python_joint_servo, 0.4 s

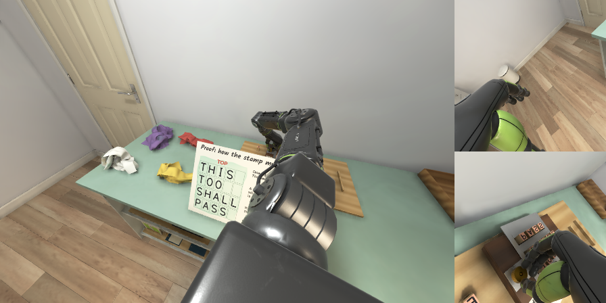R joints 28 89 -59 53 74 -79 119, 177 -790 62, 2 0 -100, -85 -52 -2, 9, tips 12 32 124, 23 59 124, 5 53 122, -10 43 56, -22 41 51. L joints 90 52 -56 100 69 -97 41, 525 268 374, 0 0 -100, -100 0 0, 96, tips 15 12 123, 21 -106 124, 4 -106 125, -13 -107 122, -28 -104 102. Torso joints 457. Base. Head -60 40. Camera 65 -73 616, 38 -66 -65, -87 -50 0
right.servo_j([0.492, 1.545, -1.036, 0.921, 1.297, -1.383, 2.078])
right.gripper.move(0.009)
right.move_thumb(0.012, 0.032, 0.124)
right.move_index(0.023, 0.059, 0.124)
right.move_middle(0.005, 0.053, 0.122)
right.move_ring(-0.010, 0.043, 0.056)
right.move_little(-0.022, 0.041, 0.051)
left.servo_j([1.572, 0.906, -0.977, 1.753, 1.206, -1.692, 0.708])
left.gripper.move(0.096)
left.move_thumb(0.015, 0.012, 0.123)
left.move_index(0.021, -0.106, 0.124)
left.move_middle(0.004, -0.106, 0.125)
left.move_ring(-0.013, -0.107, 0.122)
left.move_little(-0.028, -0.104, 0.102)
torso.move(0.457)
base.move(0.000, 0.000, 0.000)
head.move(-1.052, 0.701)

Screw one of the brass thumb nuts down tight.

right.servo_j([0.524, 1.493, -1.009, 0.832, 1.271, -1.449, 2.077])
right.gripper.move(0.000)
right.move_thumb(0.015, 0.040, 0.122)
right.move_index(0.023, 0.058, 0.124)
right.move_middle(0.006, 0.056, 0.123)
right.move_ring(-0.010, 0.042, 0.058)
right.move_little(-0.021, 0.040, 0.053)
left.servo_j([1.573, 0.903, -0.978, 1.750, 1.205, -1.692, 0.708])
head.move(-1.050, 0.700)
